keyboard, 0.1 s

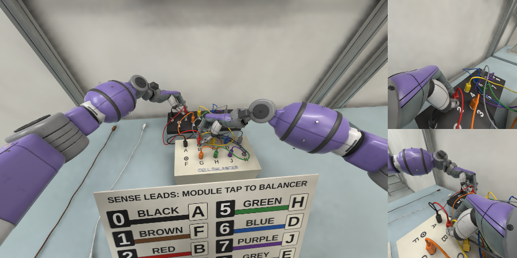R 26 377 315, -53 77 -36, -57 0 82, 0, tips 16 36 124, 16 58 125, 7 45 63, -11 43 56. L -44 385 492, 58 76 -27, -43 0 -90, 2, tips 16 -34 124, 16 -56 125, 6 -45 62, -10 -43 56. Base. Head 0 46. Camera 511, 0 72 70, 100 0 0

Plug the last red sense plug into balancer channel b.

R> f2 x1 L> x2
